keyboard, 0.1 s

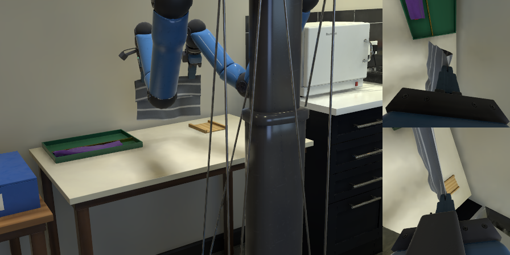R -9 287 1907, -11 87 48, -18 -49 85, 2. L -202 289 1867, -10 87 48, -18 -50 85, 2. Base. Camera 568, -1 26 97, 100 4 0

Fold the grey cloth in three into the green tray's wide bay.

R> a11 r2 s2 e1 x2 L> a12 r2 e1 x2
